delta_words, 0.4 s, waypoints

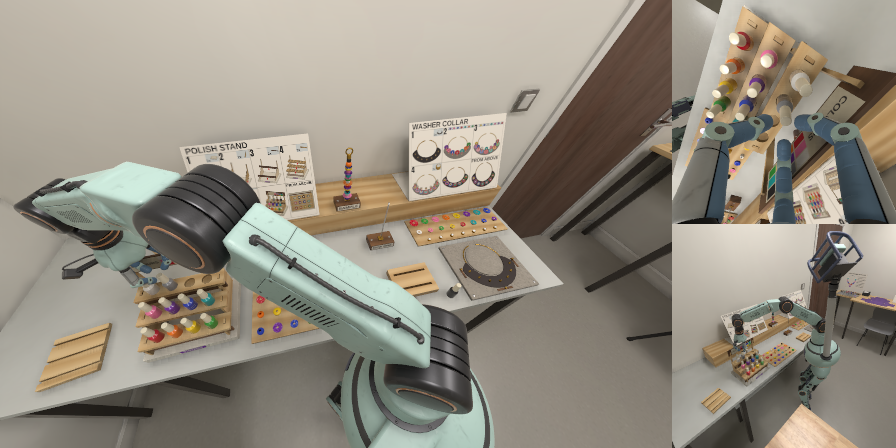R -480 526 295, 0 100 5, -25 -5 97, 29, tips 0 -23 146, 19 11 146, -19 11 147. Base. Head -43 49. Camera 1557, 0 75 66, 100 0 0

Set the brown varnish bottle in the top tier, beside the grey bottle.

R right 30 up 58 away 47 tipaway 2 tipleft 1 open 1t500500500i500500500m500500500 B500500500 E501500
